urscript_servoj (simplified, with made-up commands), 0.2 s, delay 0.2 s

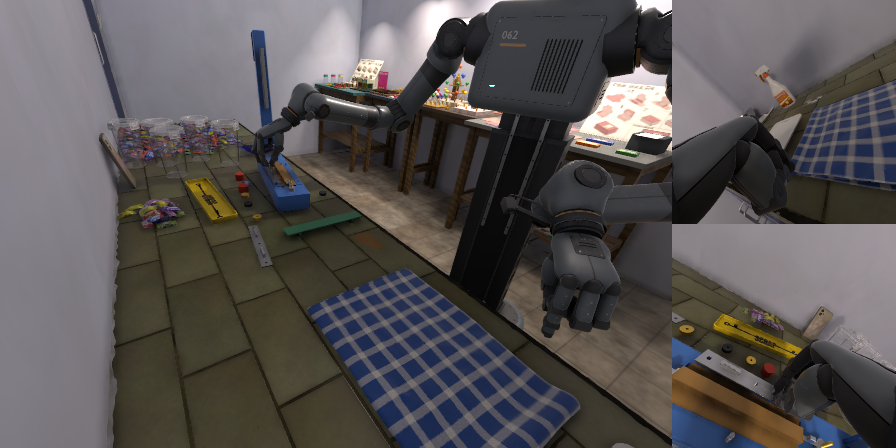R joints -6 34 15 103 22 -61 26, 514 -541 82, 14 2 -99, 86 -49 12, 3, tips 15 38 123, 24 54 124, 6 61 125, -13 42 57. L joints 15 43 -43 104 -15 -71 84, 599 253 71, 30 15 -94, -85 -40 -34, 0, tips 24 -44 81, 24 -47 124, 6 -44 75, -13 -41 67. Torso joints 659. Base. Camera 1031 228 395, -64 -59 -50, -69 72 4
right: servoj([-0.1113, 0.5869, 0.2622, 1.7943, 0.3780, -1.0624, 0.4527])
right: rq_move(246)
right: set_thumb([0.015, 0.038, 0.123])
right: set_index([0.024, 0.054, 0.124])
right: set_middle([0.006, 0.061, 0.125])
right: set_ring([-0.013, 0.042, 0.057])
left: servoj([0.2607, 0.7589, -0.7531, 1.8233, -0.2669, -1.2353, 1.4588])
left: rq_move(255)
left: set_thumb([0.024, -0.044, 0.081])
left: set_index([0.024, -0.047, 0.124])
left: set_middle([0.006, -0.044, 0.075])
left: set_ring([-0.013, -0.041, 0.067])
set_torso([0.659])
set_base([0.000, 0.000, 0.0000])

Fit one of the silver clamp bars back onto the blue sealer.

right: servoj([-0.1123, 0.5750, 0.2527, 1.7706, 0.3676, -1.0331, 0.4488])
right: rq_move(255)
right: set_thumb([0.020, 0.063, 0.112])
right: set_index([0.023, 0.043, 0.119])
right: set_middle([0.006, 0.046, 0.118])
right: set_ring([-0.013, 0.041, 0.057])
left: set_index([0.023, -0.047, 0.124])
set_base([0.000, 0.000, 0.0003])
